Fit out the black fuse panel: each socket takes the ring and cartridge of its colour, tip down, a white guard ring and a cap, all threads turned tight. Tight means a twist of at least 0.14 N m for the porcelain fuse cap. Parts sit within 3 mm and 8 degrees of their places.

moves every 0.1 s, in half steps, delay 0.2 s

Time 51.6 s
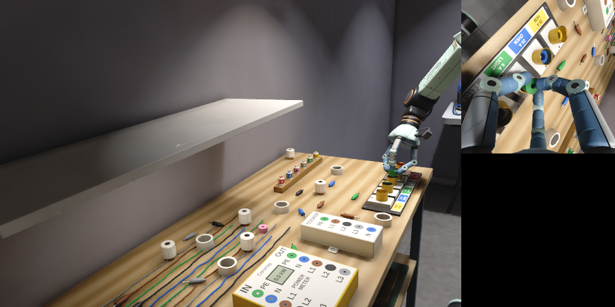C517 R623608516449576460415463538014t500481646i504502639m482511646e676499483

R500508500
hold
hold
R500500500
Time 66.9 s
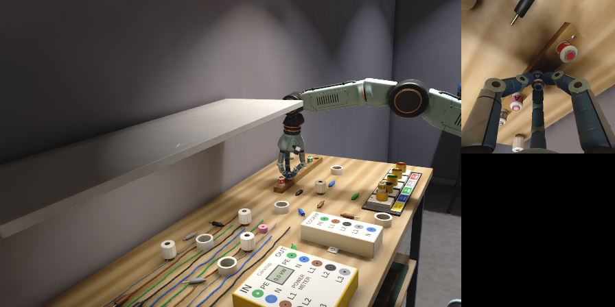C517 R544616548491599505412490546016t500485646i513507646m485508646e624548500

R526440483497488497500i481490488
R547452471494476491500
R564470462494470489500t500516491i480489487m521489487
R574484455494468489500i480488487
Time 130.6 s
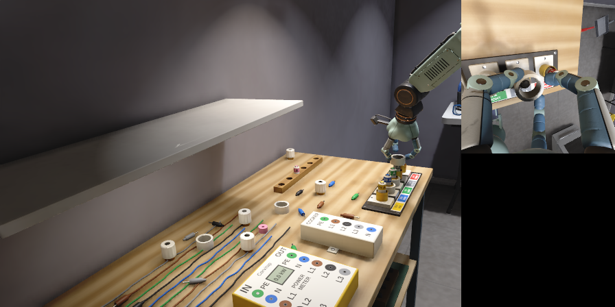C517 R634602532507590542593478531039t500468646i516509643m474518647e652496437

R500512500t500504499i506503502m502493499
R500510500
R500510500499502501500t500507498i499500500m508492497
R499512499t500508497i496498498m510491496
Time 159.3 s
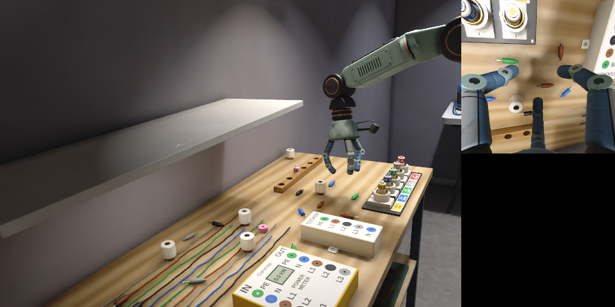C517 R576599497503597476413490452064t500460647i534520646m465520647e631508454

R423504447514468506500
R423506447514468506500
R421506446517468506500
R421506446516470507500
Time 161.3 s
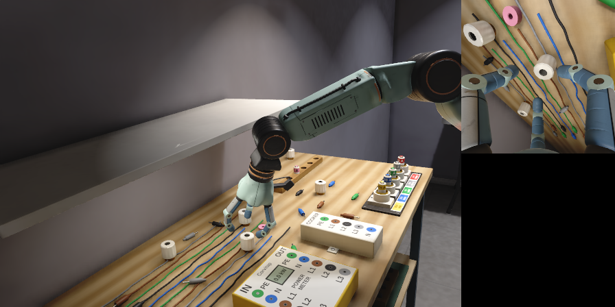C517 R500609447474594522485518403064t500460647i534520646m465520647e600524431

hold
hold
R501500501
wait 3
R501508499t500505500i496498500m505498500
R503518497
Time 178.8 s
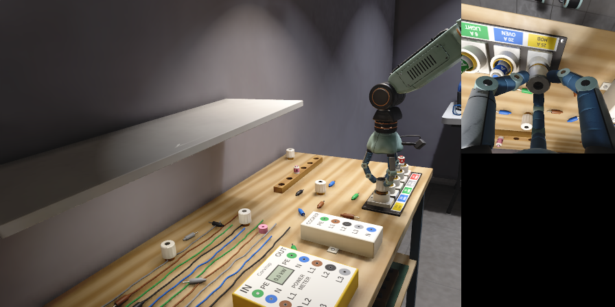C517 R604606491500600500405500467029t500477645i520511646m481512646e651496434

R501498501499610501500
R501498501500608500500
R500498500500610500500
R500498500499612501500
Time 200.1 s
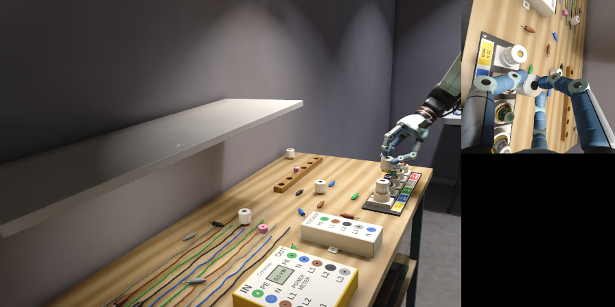C517 R612592503425564482449462577024t500474646i508504641m480516646e654498446

R506510500t500506498m503491498
R504510499m504491497
R503512500m506491497
R503512500t500508497i499500500m508490496
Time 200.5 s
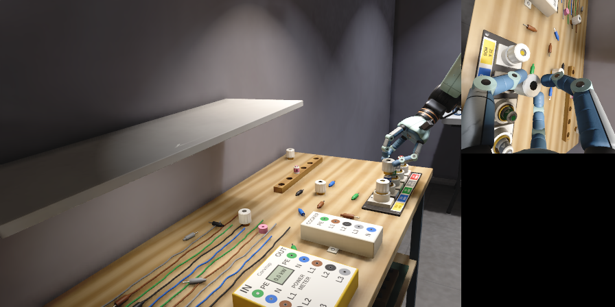C517 R613594503425564482449462577029t500473647i512507643m477514647e654498447

R500512500t500510497i497498499m510489495
R500510500
R500512500m507488496
R500512500t500508497i501501500m505489497
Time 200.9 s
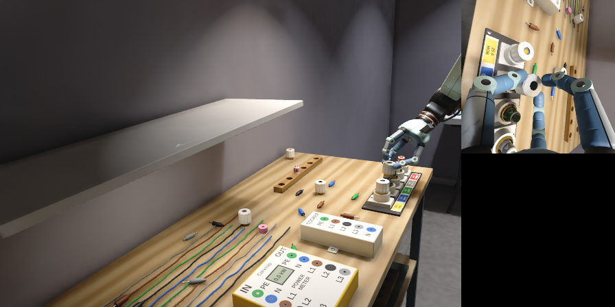C517 R614596503426564482449462577027t500473647i511506643m479515646e654499449

R500512500t500506498i504502502m503492498
R500510500t500504498i506503502m502493498
R500510500i505503502m502494498
R500512500m504494498
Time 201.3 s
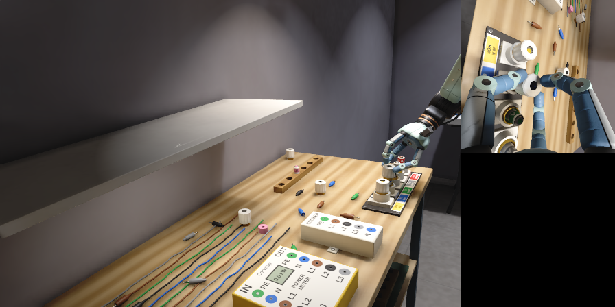C517 R614599503425564482449462577029t500473647i512507643m477514647e654499451

R500512500t500508497i497499499m509492496
R500510500t500513495i490495495m515488493
R500510500t500519493i484490491m522484488
R500510500t500518493
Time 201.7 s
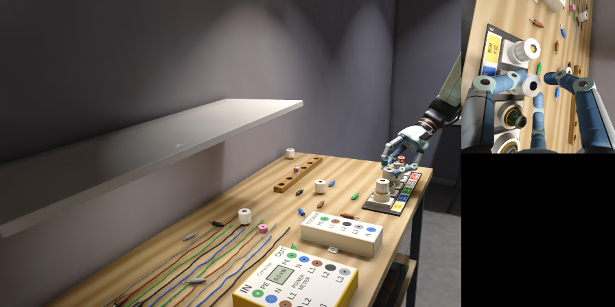C517 R614601503426564482449462577031t500473646i514508644m477514647e654500452

R500506500t500513495i498498499m513484492
Rt500507497i508505505m505485496
Rt500506498i510506506m503486497
Rt500505498i509505504m502488497
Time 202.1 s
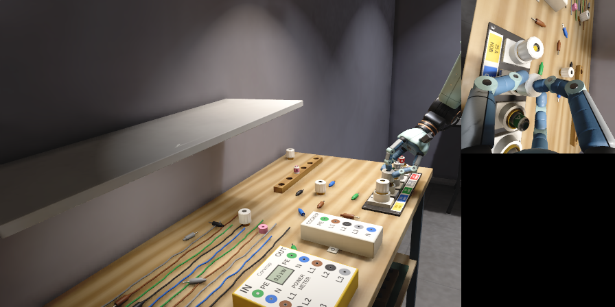C517 R614603503426564482449462577018t500476646i501500637m482517646e654500453

Rt500503499i507504503m503491498
R499502499t500502500i501501501m502496499
R500502500504496501500t500501500i496498499m501500500
Rt500498500i497498498m499501500
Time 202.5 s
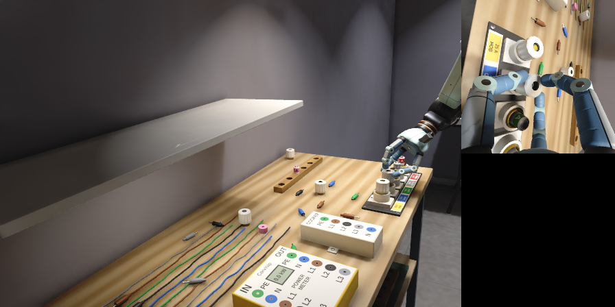C517 R614603503426564482449462577028t500475646i512507643m478516647e654500453

R499502499499502499500t500496500i501500499m497501500
R499502499497504489500t500490500i513508502m492503500
R499500499504502473500i516509503m491502499
R499498499510500459500t500496500i514509503m494500499
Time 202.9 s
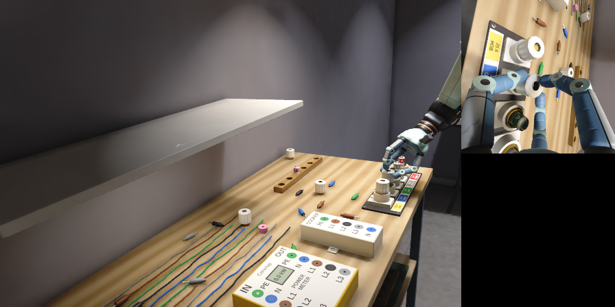C517 R614603503426565482448461576030t500472646i510506642m477518647e654500453

R497498500512500455500i509505502m498498499
R497498500512500455500m501498500
R497500500512500455500i503502501
R497500500519480456500
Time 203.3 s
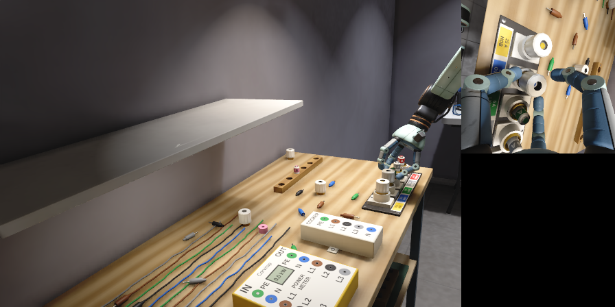C517 R614604503445583487440472575051t500465646i526515645m469518646e652497443

R497500500529444461500
R497502500530416462500
R497502500524404459500
R497502500519404468500i501500500
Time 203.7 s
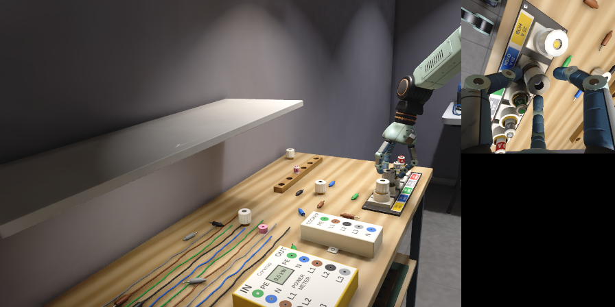C517 R614604503480598494415485550052t500465646i529517646m470517646e651496437

R499502501510404485500
R500500500501404496500
R501500499500406500500
R501500499500404500500
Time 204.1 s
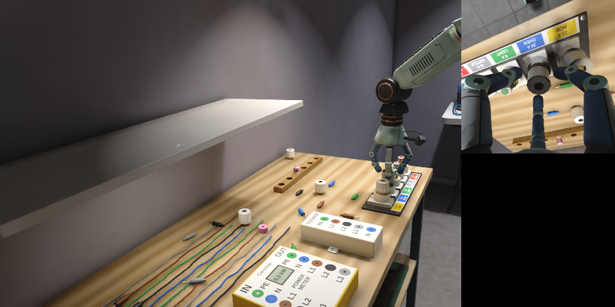C517 R614605504500600500401500487053t500465646i530517646m470517646e650497438

R500500500500402500500
R500500500500402500500
R500502500500404500500
R500500500500404500500
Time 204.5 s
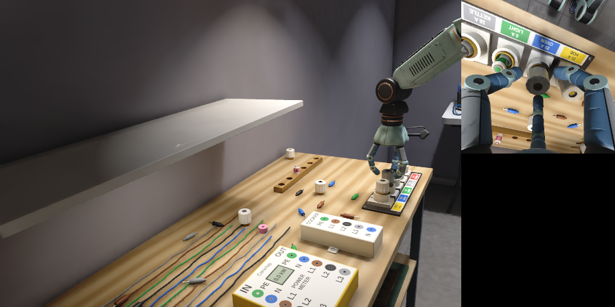C517 R614604503500600500442500418053t500465646i530517646m470517646e650497438

R500500500500402500500
R500500500500426500500
R500500500500464500500
hold
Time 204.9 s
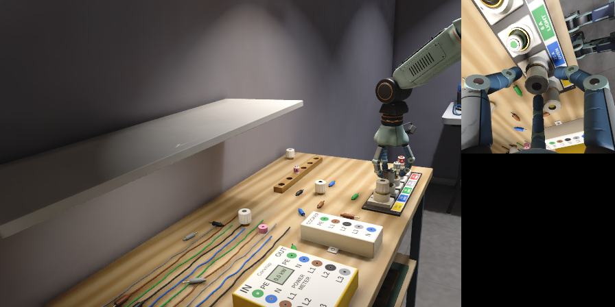C517 R614605503500600500509500400053t500465646i530517646m470517646e650497438

hold
R500500500500504500500t500504500i496498500m504498500
R499500501500506500500
R497500500500508500500t500504500i496498500m504498500
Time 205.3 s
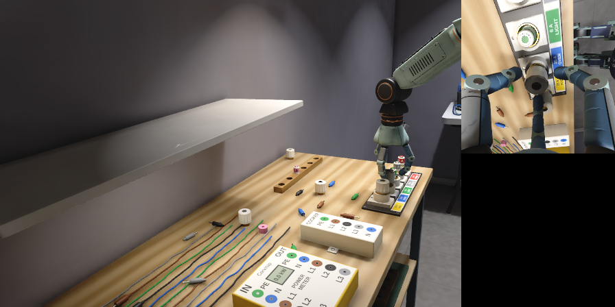C517 R614605503500600500518500402052t500466646i530517646m471517646e650497438

R497500500500508500500t500504500i496498500m504497500
R499500501500508500500t500504500i496498500m504497500
R500500500500508500500t500504500i496498500m504497500
R500500500500508500500t500504500i496498500m504498500
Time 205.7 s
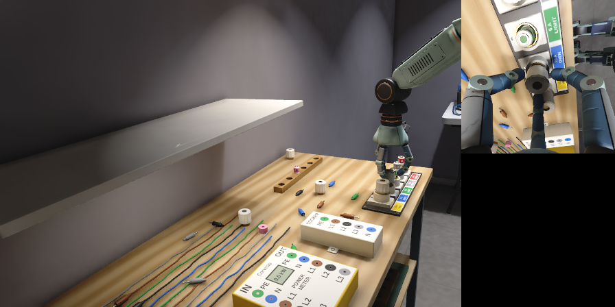C517 R614605504500600500512500401041t500471646i525514646m476514646e650497438

R500500500500516500500t500504500i496498500m504498500
R500500500500550500500t500504500i496498500m500501500
R500500500500588500500t500499500i499499500m499500500
R500502500500606500500t500507497i491495496m510493495
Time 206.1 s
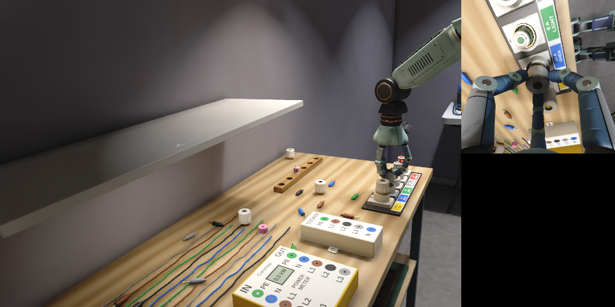C517 R614605504500600500505500400034t500475646i521512647m479513647e650497438

R500502500500610500500t500514494i482491491m520487490
R500500500500610500500t500519491i476488486m525484485
R500500500500612500500m524485486
R501500501500610500500
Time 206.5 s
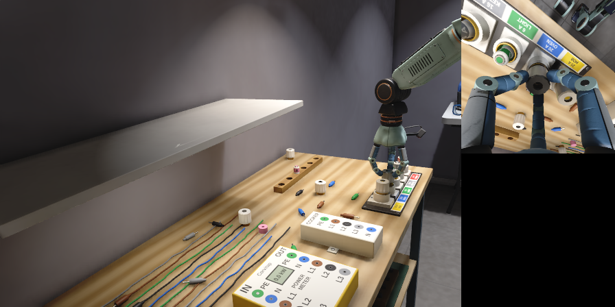C517 R614605504500600500429500430030t500477646i520511646m480512646e650497438

R501498501500610500500
R501498501499610499500i476489487
R501498501500610500500
R501498501500612500500
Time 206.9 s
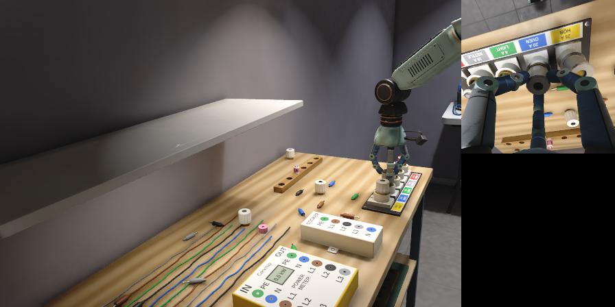C517 R614605504500600500400500505029t500478645i520511646m480513646e650497438

R501498501500610500500
R501498501500610500500
R501498501500610500500
R501498501500610500500
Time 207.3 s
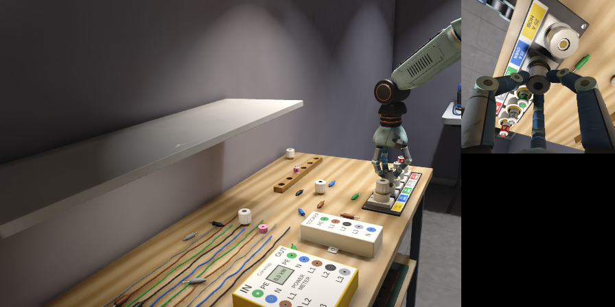C517 R614605504500600499436501577029t500477645i520511646m480512646e650497439

R503498500500610500500
R503498500500612500500
R503498500500612500500
R503498500500610500500i475490486m523484486
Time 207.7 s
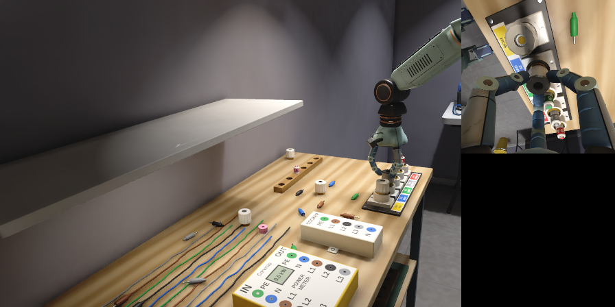C517 R614605504500600499514501599029t500477645i520510646m480512646e649497439

R503498500500610500500
R503498500500608500500
R503498500500610500500
R501498499500610500500
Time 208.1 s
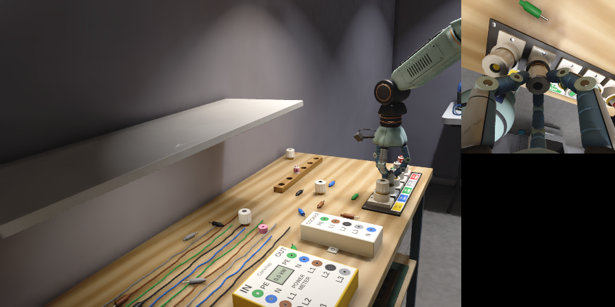C517 R614605504500600499583500556029t500477646i520511646m480512646e649497439

R501498499500610500500
R501498499500610500500
R501498499500606500500
R501498499501584499500
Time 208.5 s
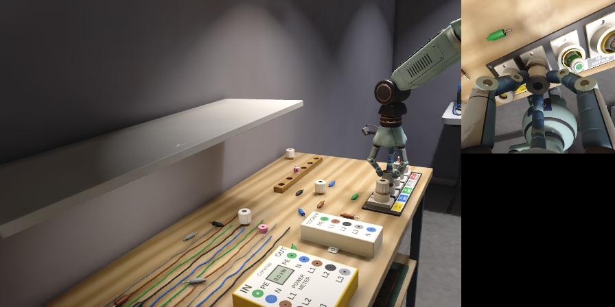C517 R614606504500600499597500477029t500477646i519511646m480511646e649497439

R501498499501558499500
R501498499500530500500t500515494i479492489m521488489
Rt500512496i483494492m517490492
Rt500514494i480493490m520489490
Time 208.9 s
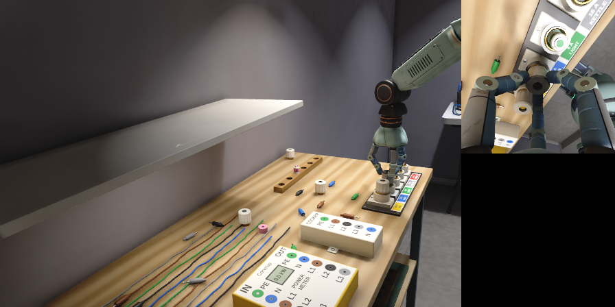C517 R614606504500600500570500429029t500477646i519511646m480511646e650497439

Rt500516493i478492489m522487488
Rt500511496i486495494m515492493
R500498500500498500500t500503499i495498498m505497498
R500498500500494500500t500499500i501500500m499501500
R499500499500492500500t500497500i503501500m498502500
